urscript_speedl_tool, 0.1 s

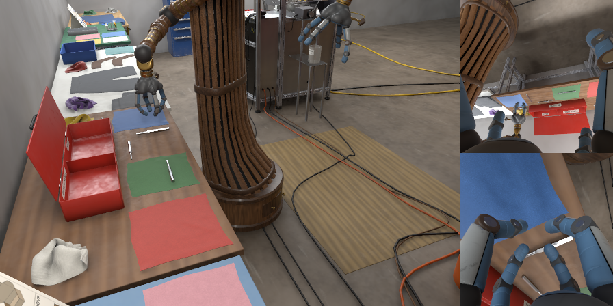R -408 668 1570, -1 100 0, 56 0 -83, 46, tips 0 -33 179, 32 0 179, 0 33 179, -33 0 178. L 373 357 1446, -34 94 -1, 70 25 -68, 195, tips 0 110 179, 146 0 157, 0 -110 179, -146 0 157. Base. Camera 1599, -2 51 86, 100 3 0

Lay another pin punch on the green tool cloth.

speedl(in_tool([-0.001, 0.005, 0.001, 0.00, 0.00, 0.00]), a=5) # right
rq_move(194) # right
set_thumb([0.000, 0.000, 0.000]) # right
set_index([0.000, 0.000, 0.000]) # right
set_middle([0.000, 0.000, 0.000]) # right
set_ring([0.000, 0.000, 0.000]) # right
speedl(in_tool([-0.005, 0.010, 0.004, 0.00, 0.00, 0.00]), a=5) # left
rq_move(0) # left
set_thumb([0.000, 0.000, 0.000]) # left
set_index([0.000, 0.000, 0.000]) # left
set_middle([0.000, 0.000, 0.000]) # left
set_ring([0.000, 0.000, 0.000]) # left
set_base([0.000, 0.000, 0.00])
